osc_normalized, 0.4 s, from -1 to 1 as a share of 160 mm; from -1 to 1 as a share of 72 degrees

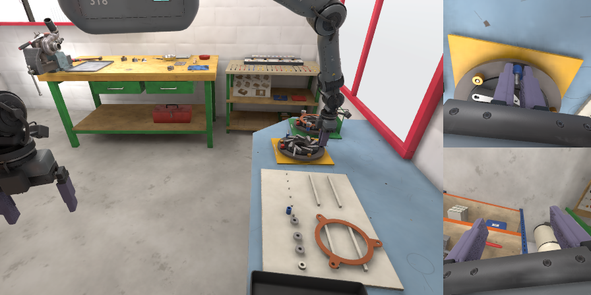R 307 -243 259, 0 0 -100, 0 100 0, 94. L -27 723 54, 0 0 -100, 94 -35 0, 15. Base. Camera 753 -5 613, -82 25 -52, 30 95 -1

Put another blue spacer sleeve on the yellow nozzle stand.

[0.000, 0.000, 0.000, 0.000, 0.000, 0.000, -1.00, 0.000, 0.000, 0.000, 0.000, 0.000, 0.000, 0.37, 0.000, 0.000, 0.000]
